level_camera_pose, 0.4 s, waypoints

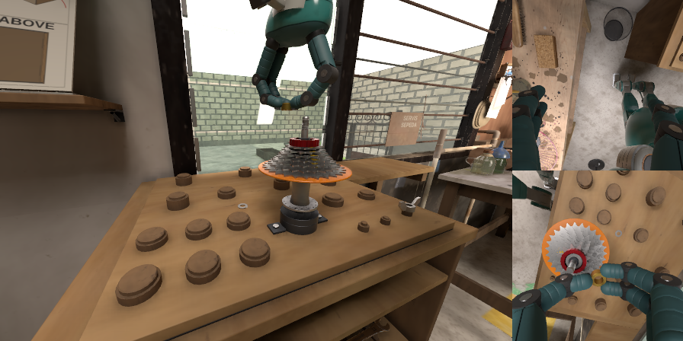R 47 -15 283, -6 100 5, -71 -8 70, 8, tips 0 -14 129, 12 11 131, -12 11 131. L -419 -182 -101, 0 100 0, 87 0 50, 126, tips 0 75 145, 12 -74 147, -12 -74 147. Base. Head -30 16. Camera 179, 0 27 96, 100 0 0
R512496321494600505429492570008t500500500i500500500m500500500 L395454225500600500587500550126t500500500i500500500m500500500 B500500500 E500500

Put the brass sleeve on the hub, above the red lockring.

R517497314494600504429493570000t500502500i500497498m500497498
